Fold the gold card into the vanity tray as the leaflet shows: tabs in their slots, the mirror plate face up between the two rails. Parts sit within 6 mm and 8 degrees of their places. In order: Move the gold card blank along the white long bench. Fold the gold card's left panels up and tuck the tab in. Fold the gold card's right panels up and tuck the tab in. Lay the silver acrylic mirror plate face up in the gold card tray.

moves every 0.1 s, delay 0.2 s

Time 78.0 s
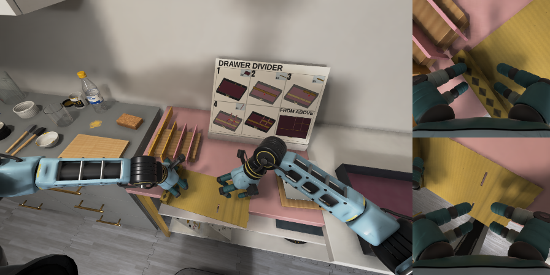C549 R521641312465593494592536515026t519478609i519521609m481521609r481478609e596596263 L472649331525589539562516423055t519537621i519465621m481464621r481536621e392572285 E510549

R514500487500504500500 L503469497497501500500i500498501e497486502
R515499487500504500500 L505472493493501500500e499485505
R515500487500504500500 L508480487488502501500
R515500487500504500500 L511487483482503501500
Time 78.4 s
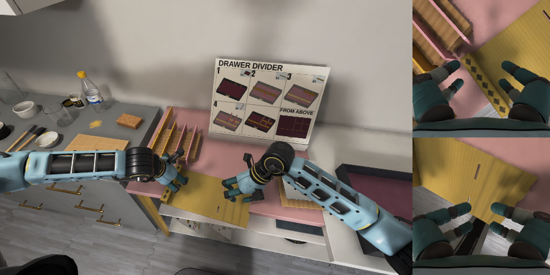C549 R526640308465593496593536510026t519478609i519521609m481521609r481478609e601595259 L473638330526590534561513422065t519540625i519459625m481459625r481541625e390567285 E510549

R514501487500504500500 L514492480479504502500
R514503487500504500500 L515495479477504502500
R513505488500504500500 L516496478477504502500
R512508489500503500500 L515497477476504501500
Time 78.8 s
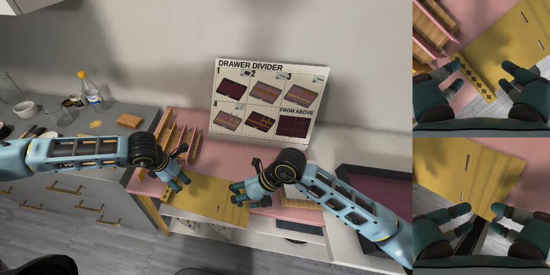C549 R530641304464593498593536506026t519478609i519521609m481521609r481478609e606594254 L477636324525596514558497419065t519540625i519459625m481459625r481541625e393566289 E510549

R510512491500502500500 L515498477476504501500
R507515494500502500500 L515501478477503501500
R503517496 L515509478478503501500
R501517498 L513516480480503501500
